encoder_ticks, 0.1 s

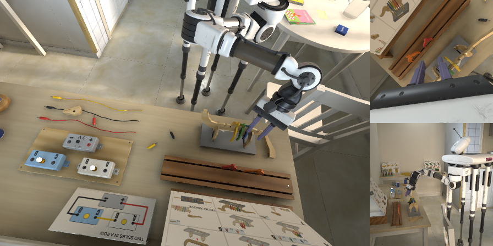R joints 87 103 -79 119 82 -95 -83, 657 -258 924, 20 -37 -91, -91 -42 -3, 32. Torso joints 528. Base. Camera 774 -615 1432, -41 25 -88, 38 92 8
3035,3217,1152,3400,2977,965,1109,32,528,0,0,2048

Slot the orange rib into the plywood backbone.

2973,3224,1126,3336,2985,932,1211,32,528,0,0,2048
